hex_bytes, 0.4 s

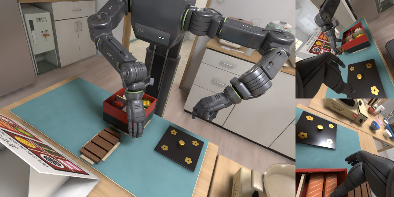R 30 466 469, -12 96 26, 41 28 -87, 81, tips 12 -10 103, 18 89 104, 4 89 105, -10 90 102, -24 87 86. L 267 385 458, 0 100 0, 100 0 2, 34, tips 12 -7 105, 12 -72 105, 5 -36 63, -9 -34 55, -18 -33 50. Base. Camera 1281, 10 59 80, 99 -17 0

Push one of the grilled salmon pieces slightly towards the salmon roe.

7187EF7F27FE9CEE0200080080080080080080080080080080080080080080080080080080080080080092E800800800800800800800800800800800800800800800800800800
